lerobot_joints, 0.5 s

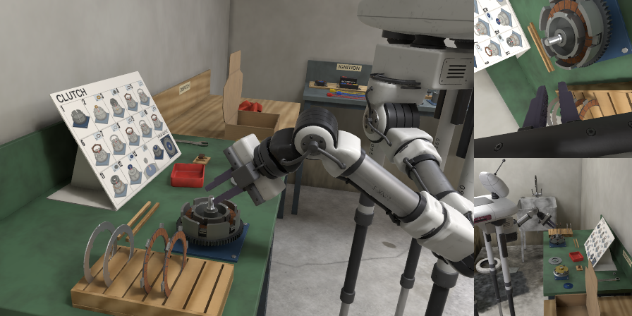R joints -81 65 63 117 85 77 111, 721 94 110, 50 -57 -65, -40 52 -76, 17. Torso joints 601. Base. Camera 954 712 424, -38 -86 -35, -92 38 6
{"j1.pos": -81.3, "j2.pos": 65.4, "j3.pos": 63.3, "j4.pos": 117.4, "j5.pos": 85.2, "j6.pos": 77.0, "j7.pos": 111.5, "grip.pos": 15, "t1.pos": 600.9, "forward.pos": 0.0, "left.pos": 0.0, "turn_left.pos": 0.0}

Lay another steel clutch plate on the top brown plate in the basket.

{"j1.pos": -64.0, "j2.pos": 87.3, "j3.pos": 69.8, "j4.pos": 102.3, "j5.pos": 95.6, "j6.pos": 86.3, "j7.pos": 94.6, "grip.pos": 15, "t1.pos": 600.9, "forward.pos": 0.1, "left.pos": 0.0, "turn_left.pos": 0.0}
